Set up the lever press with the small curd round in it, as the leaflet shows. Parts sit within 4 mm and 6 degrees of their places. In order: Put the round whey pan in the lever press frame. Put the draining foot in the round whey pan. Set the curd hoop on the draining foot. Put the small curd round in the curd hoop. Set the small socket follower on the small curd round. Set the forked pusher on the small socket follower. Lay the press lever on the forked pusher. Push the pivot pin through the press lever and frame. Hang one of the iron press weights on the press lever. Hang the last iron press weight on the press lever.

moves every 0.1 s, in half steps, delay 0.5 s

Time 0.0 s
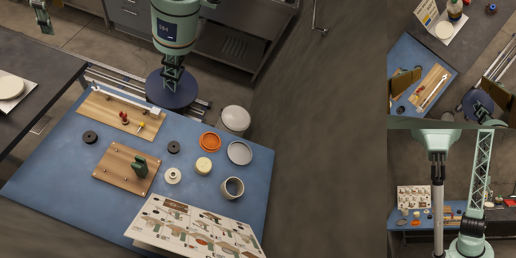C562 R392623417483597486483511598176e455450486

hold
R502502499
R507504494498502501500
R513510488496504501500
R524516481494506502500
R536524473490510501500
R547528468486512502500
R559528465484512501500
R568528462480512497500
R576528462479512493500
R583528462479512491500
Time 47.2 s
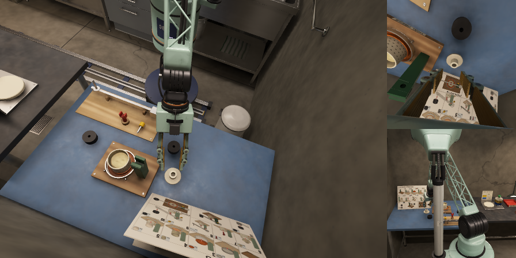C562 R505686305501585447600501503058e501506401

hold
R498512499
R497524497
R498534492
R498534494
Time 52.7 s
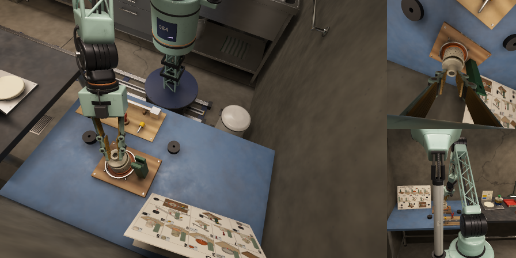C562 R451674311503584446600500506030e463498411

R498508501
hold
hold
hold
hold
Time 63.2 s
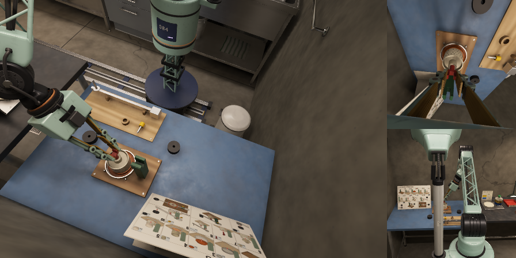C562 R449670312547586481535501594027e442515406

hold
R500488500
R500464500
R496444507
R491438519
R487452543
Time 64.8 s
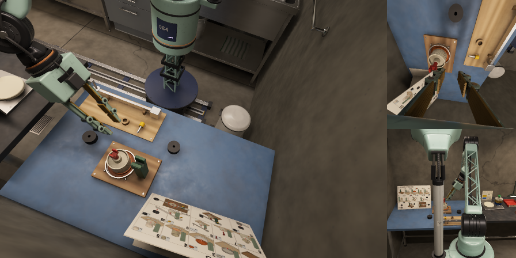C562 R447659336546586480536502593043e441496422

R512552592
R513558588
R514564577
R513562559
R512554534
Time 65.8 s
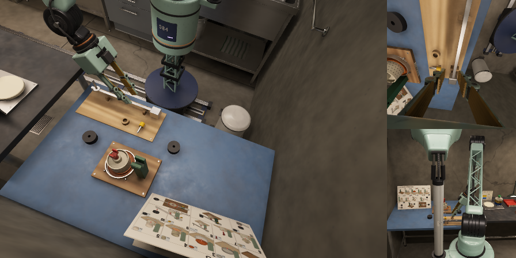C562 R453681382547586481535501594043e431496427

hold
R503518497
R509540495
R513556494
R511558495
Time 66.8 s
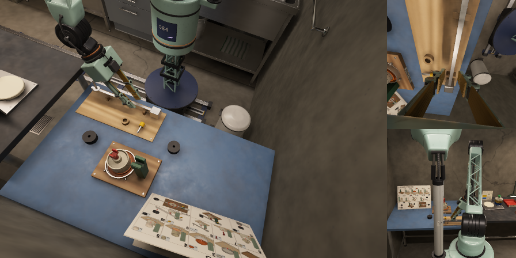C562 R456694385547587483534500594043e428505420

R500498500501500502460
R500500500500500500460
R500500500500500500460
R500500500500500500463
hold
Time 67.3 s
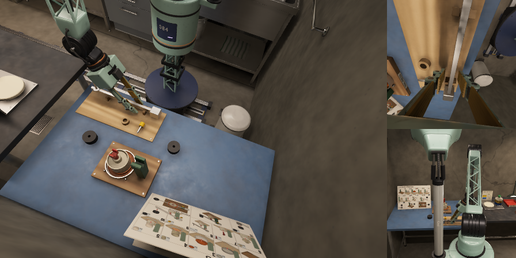C562 R457702384547587483534500594043e427512415

hold
hold
hold
R500478500
R501454496
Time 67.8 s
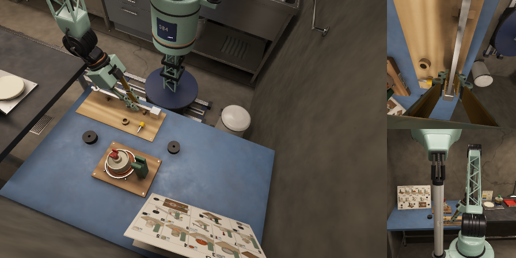C562 R457702384546587483535500594011e427512415

R500430477
R500418450
R501418429
R501424416
R503432408
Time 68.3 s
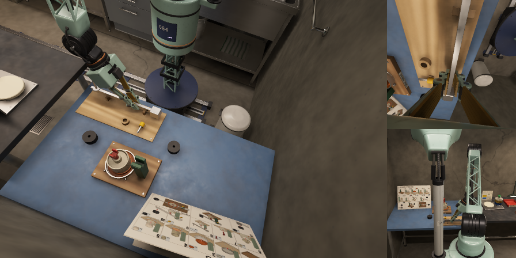C562 R457700384546587483535500594011e428511416

R504436405
R504438403
R504440403
R506438405
R507438407
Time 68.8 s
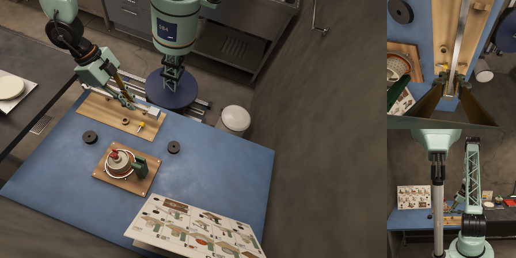C562 R457680369546588485534498594011e438497422

R504440403
R503446401
R503458395
R505472395
R504492403
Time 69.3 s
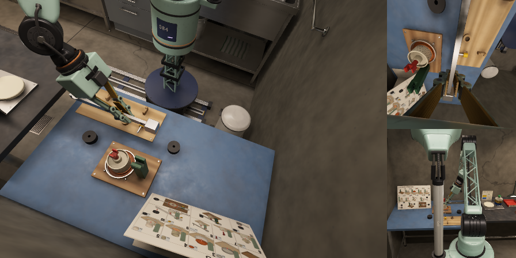C562 R458666346546588485534498594011e446495420

R502510420
R502524448
R503530474
R500518494
hold
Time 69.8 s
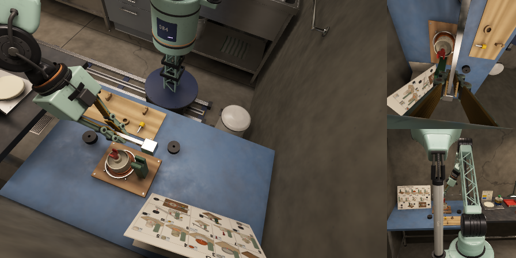C562 R459653317546588486533497594011e451500414

R499498502
R500498500
hold
hold
R496504501
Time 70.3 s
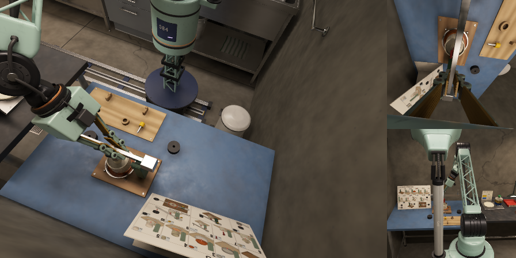C562 R460659307547587483535500594011e451509407

R496512501
R496516501
R499518502
R501520502
R500522500
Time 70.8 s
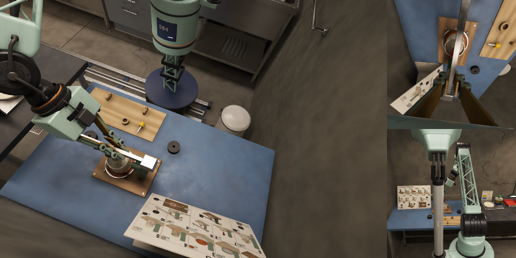C562 R460659307546587483534500594011e451509407

R500520500
R500518500
R500518500
R498518501
R498518501
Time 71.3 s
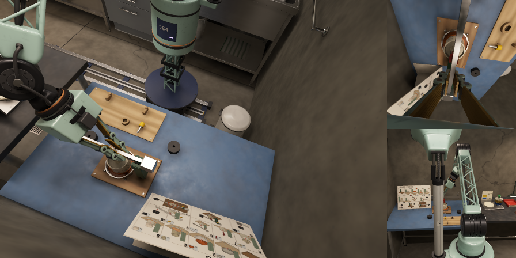C562 R459664308547587483534500594011e450511405

R498514501
R500508500
hold
hold
R500500500500500500516
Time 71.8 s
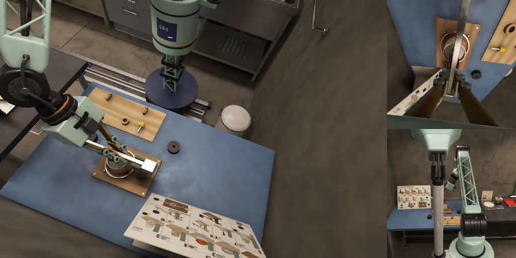C562 R459669308546587483534500594011e449515403

hold
hold
hold
R500496500
R500474500
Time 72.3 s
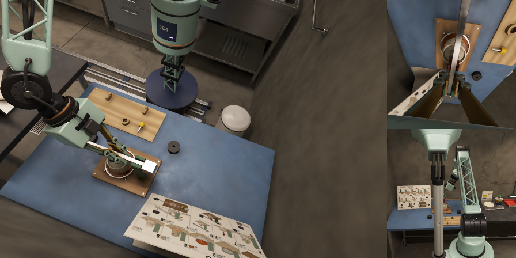C562 R459671308546587483535500594011e449516402

R501448502501502502519
R501430512501510502500
R505430526502520499500
R508452550502532499500
R511480570502542501500
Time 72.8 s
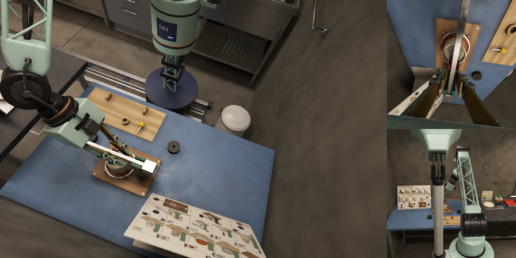C562 R459671308547587483534500594027e449516402

R517510581502552501500
R519528582504556501500
R517538574506552500500
R513536561507544502500
R509532547505538503500
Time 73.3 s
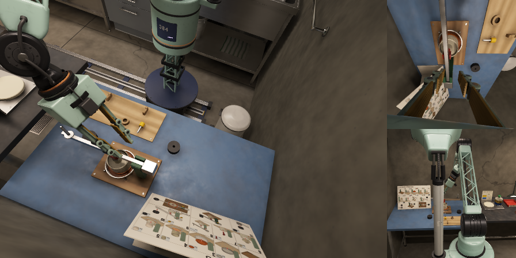C562 R460656315542587475551500586046e452501412

R510530541504534501500
R508528537504530501500
R505524534504528501500
R507522531504524501500
R506520529504522501500
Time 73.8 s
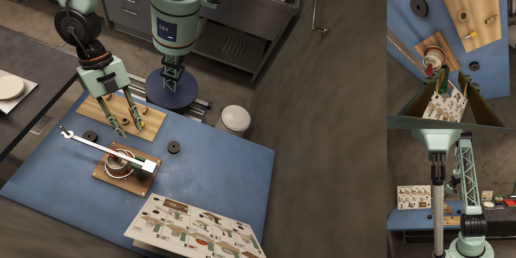C562 R464663332528588461582499557046e459487423

R506522527502522501500
R504520528502524501500
R504520530502524501500
R506520529502524501500
R506522529502524501500
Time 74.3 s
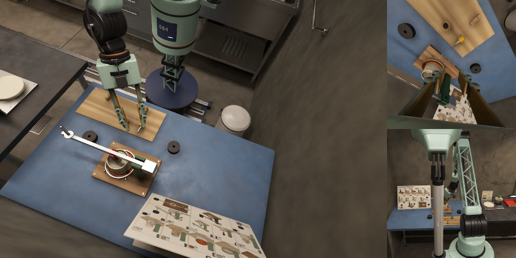C562 R466670342515589457595498530046e464486423

R505524532502526501500
R507528538502530501500
R506534544502534501500
R506546550503538503500
R505556555503542503500
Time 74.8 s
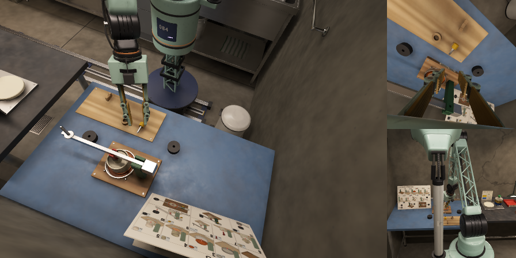C562 R467675350506589456600498509046e469486421

R505560546503536503500
R501556527503522503500
R500538508502510501500
R499516502
hold
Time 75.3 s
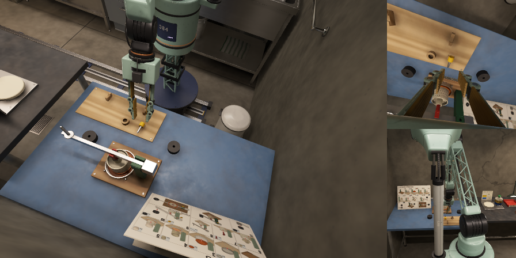C562 R469684361492590457598499479046e477490415

hold
R499512496
R498524492
R497534490
R498534492
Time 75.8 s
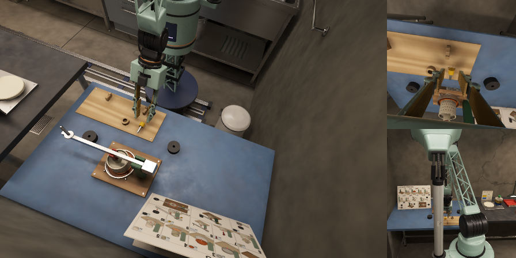C562 R469694366485590460594500465046e482500406

R499530496
R499522496500500500500
hold
R500502500
R500500500500500500469
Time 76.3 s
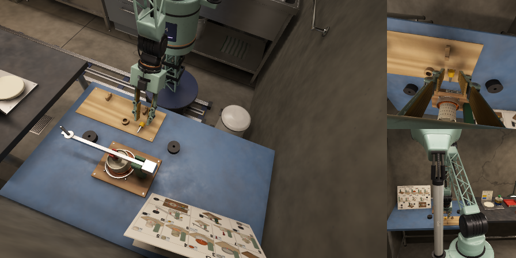C562 R469699365485591460594500465046e481504403

hold
hold
hold
hold
hold
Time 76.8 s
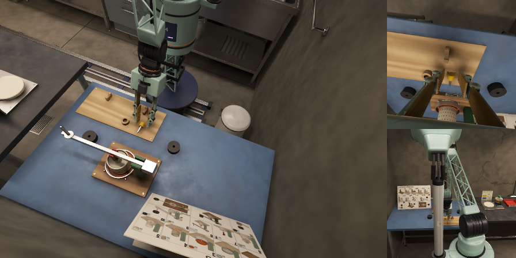C562 R468703364485591460594500465046e481508400

hold
R500500500500500500490
hold
hold
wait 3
R499476498
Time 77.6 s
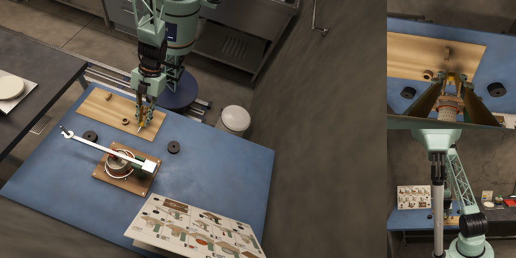C562 R468703364485591460594500465022e481508400

R503450495
R513426480502500501500
R521420457501500504500
R531426439504500505500
R533436432502500506500
R533448434502500506500
R529456442
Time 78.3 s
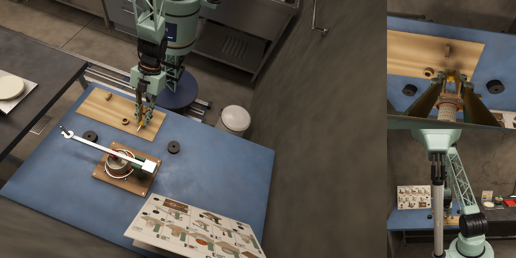C562 R468700364485590460594500465022e481504403

R526462451499500504500
R524466452
R522468452499500504500
R522470452
R517474449499500502500
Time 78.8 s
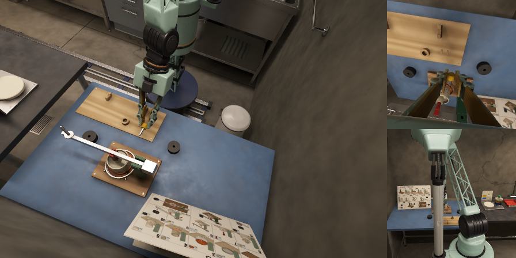C562 R476681350482591463594505465022e492490414

R513474444499500502500
R505478445
R498486451
R494492464
hold
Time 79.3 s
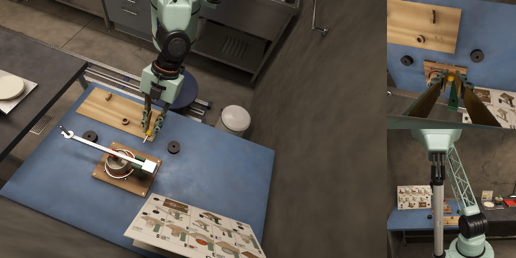C562 R481673338479591463593508465022e499488416

R498496494
hold
hold
R498500494501498502500
R494500487
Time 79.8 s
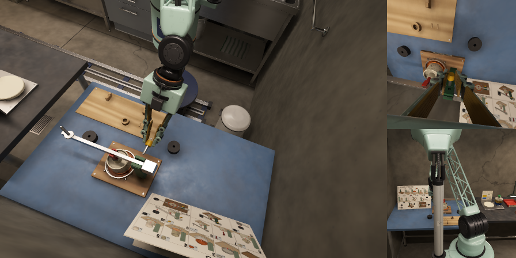C562 R483668326478591464593509465022e500489415

R493500483
R493500481
R494498479
R494500479
R493500481
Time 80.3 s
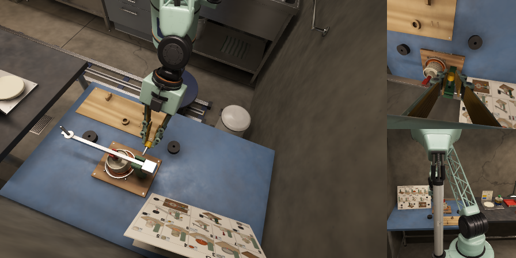C562 R483668324478590463594509466022e500489415

R493498481
R492498479
R493498481
R493498481
R495498483
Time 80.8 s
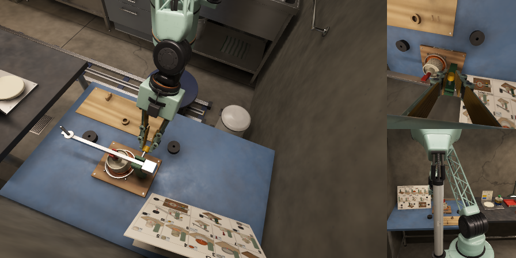C562 R481668319478590463594509466022e498491413

hold
hold
R500498500
hold
R500500500500500500516
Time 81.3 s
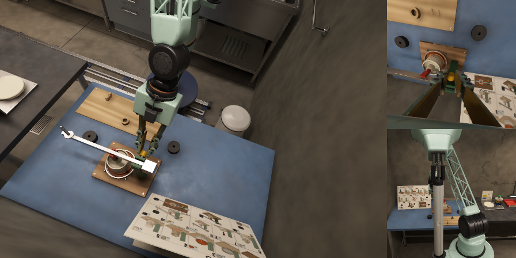C562 R479668314478590463594509466022e497493411

hold
hold
hold
R501498504
R508490521
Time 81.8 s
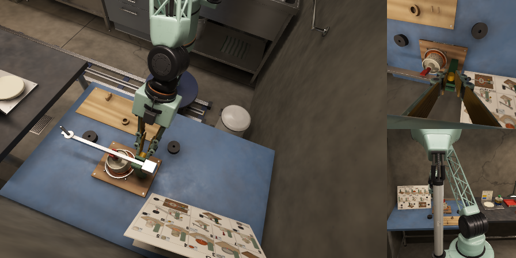C562 R479668313478590463594509466022e497494411

R518484541500500500540
R531490551498502499540
R540506551498504499537
R544522544498504499500
R542528538496506499500
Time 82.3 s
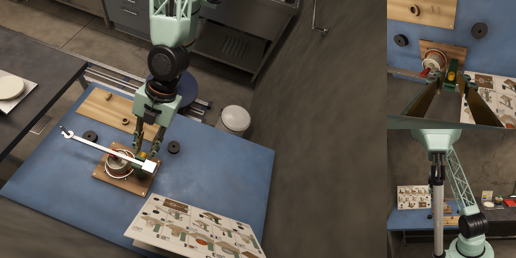C562 R479668313478590463594509466038e497493411

R543538534495506497500
R547544532495506497500
R551550531495508497500
R556558530493508498500
R554572528493508498500
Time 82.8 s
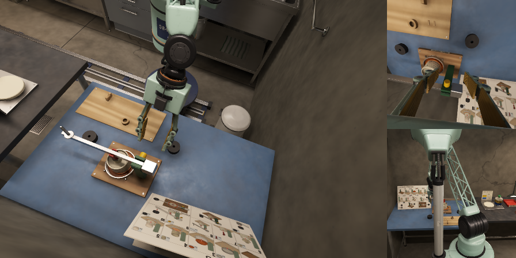C562 R487667325478589461593508464084e503488415

R549580526493508496500
R531576514
R513558502498502499500
R502530499
R501510498499500498500
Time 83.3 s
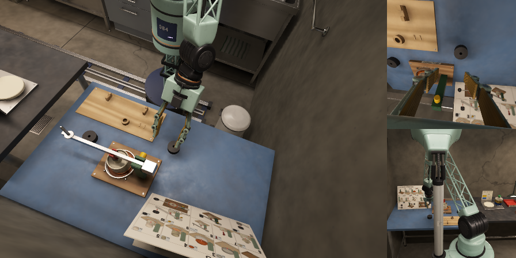C562 R500679333476587457591504458084e514495411

hold
hold
R498512499
R495524495
R496538493
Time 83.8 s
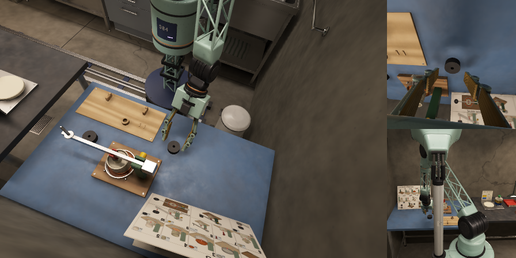C562 R507695336475586454589501454084e522508402

R496538493
R497532497
R499522496
R500510500
hold
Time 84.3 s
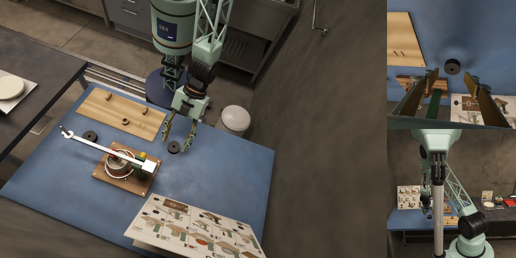C562 R506697336476586454589500454084e521510401

hold
R500500500500500500465
hold
hold
hold
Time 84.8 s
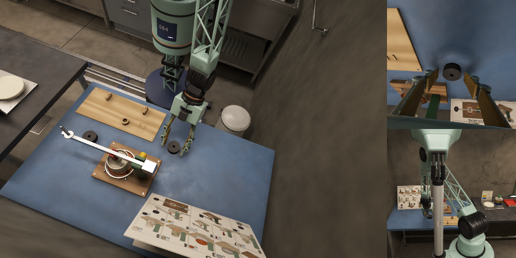C562 R506705334476586454589500454084e521516396

hold
hold
hold
hold
R498478499500500500490
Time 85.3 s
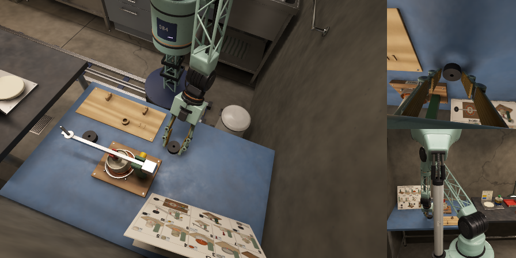C562 R506705334476586454589500454060e521517396

R489454499
R468428499500502500500
R445414495500504500500
R426414494500508500500
R417420493500508500500
R410428492498510501500
R409432493499510502500
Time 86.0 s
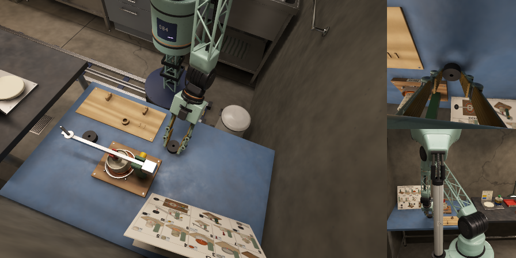C562 R505701334476586454589500454056e520513398

R409430493499510502500
R410432490501510502500
R410432490501510502500
R412430492499510502500
R412428492499510502500
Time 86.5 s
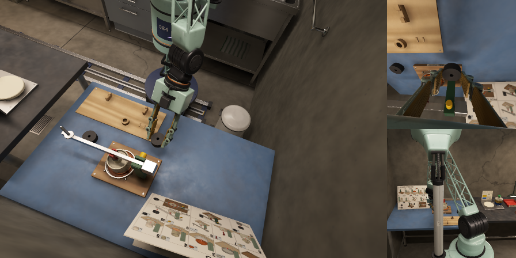C562 R486681333474586456586500449056e505496409

R412426492499510502500
R414426491499510502500
R412428492499510502500
R410432492499510502500
R406438489499510502500
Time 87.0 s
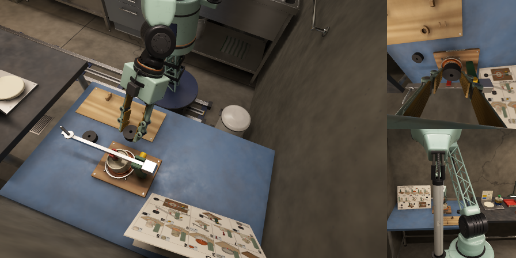C562 R462663330471586459582500442056e490485419

R401450489499508502500
R397464488499508502500
R403482488499508502500
R421502491
R450518493
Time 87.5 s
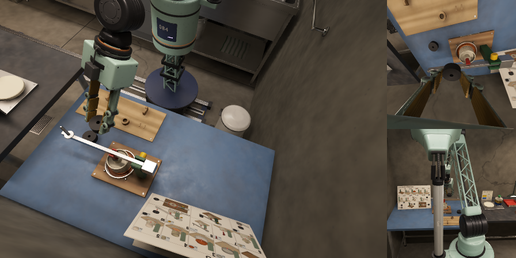C562 R439645328467586461576500435056e478476430

R476524496
R493518498499502502500
hold
hold
hold
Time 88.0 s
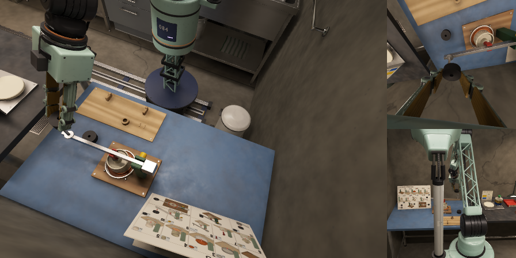C562 R415639326466587464572500431056e466477432

R503504503
R504510507
R502518506
R501522504
R501526502
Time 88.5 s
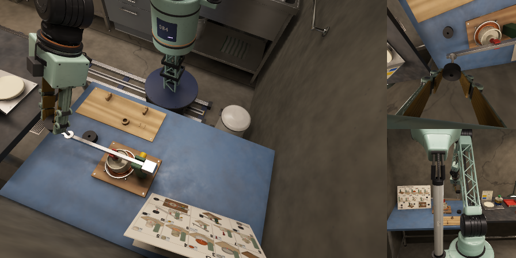C562 R411643325464586463571500430056e464480429

R501526502
R501526502
R500528500
R500528500
R500526500
